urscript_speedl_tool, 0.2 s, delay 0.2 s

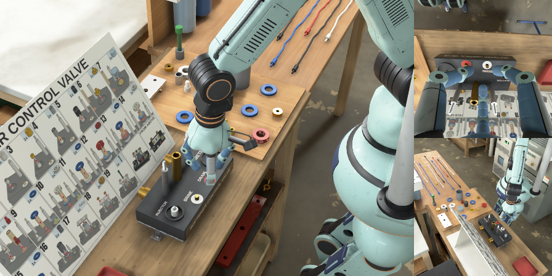R 10 920 825, -1 100 -1, -82 -2 -57, 39, tips 0 -28 146, 24 14 147, -23 13 146. Base. Camera 1067, 1 71 71, 100 -1 0

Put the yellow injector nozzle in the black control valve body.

speedl(in_tool([-0.091, -0.215, 0.045, 0.02, -0.01, -0.12]), a=5)
rq_move(185)
set_thumb([0.000, 0.000, 0.000])
set_index([0.000, 0.000, 0.000])
set_middle([0.000, 0.000, 0.000])
set_base([0.000, 0.000, 0.00])
